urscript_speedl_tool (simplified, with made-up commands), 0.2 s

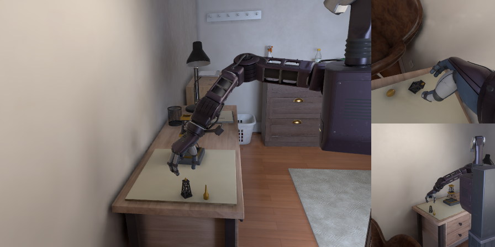R -24 425 802, 1 100 1, -89 1 -46, 47, tips 13 10 104, 20 69 105, 5 69 105, -8 34 55, -18 32 50. Base. Camera 529, -2 32 95, 100 5 0

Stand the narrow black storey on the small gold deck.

speedl(in_tool([0.014, 0.007, 0.015, -0.03, 0.03, -0.09]), a=5)
rq_move(108)
set_thumb([0.000, 0.000, 0.000])
set_index([0.000, 0.000, 0.000])
set_middle([0.000, 0.000, 0.000])
set_ring([0.000, 0.000, 0.000])
set_little([0.000, 0.000, 0.000])
set_base([0.000, 0.000, 0.00])
